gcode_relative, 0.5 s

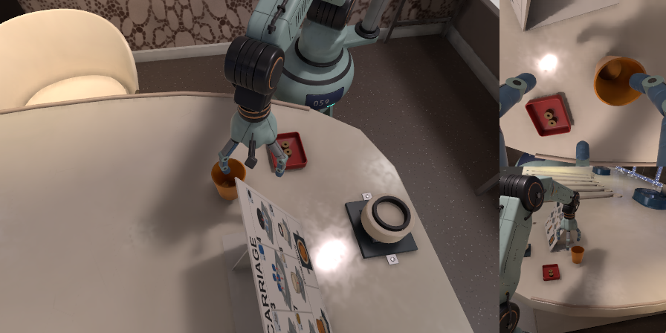R 406 -369 147, 1 1 -100, -77 -64 -1, 115, tips 0 -66 147, 57 33 146, -56 32 147. Base. Camera 778 -492 723, -51 16 -84, 29 96 1

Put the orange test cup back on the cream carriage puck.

G91 G1 X-9.7 Y-52.0 Z-17.8 A0.0 B0.0 C0.0 S115.6
